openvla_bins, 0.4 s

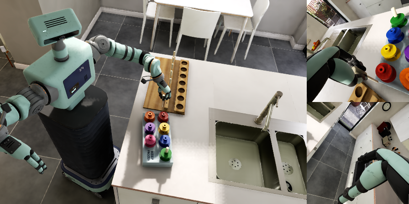R -366 175 672, -7 63 77, 89 39 -24, 81, tips 13 -10 103, 18 89 104, 3 90 105. L 55 -22 1260, -7 64 76, -84 -46 31, 5, tips 13 -28 104, 20 -44 106, 6 -48 105. Base. Camera 1160, 8 -63 -77

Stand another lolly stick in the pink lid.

128 128 128 128 128 128 255 128 128 128 128 128 128 128 128 128 106 178 79 123 139 142 0 128 128 128 128 128 128 128 128 128 128 128 128
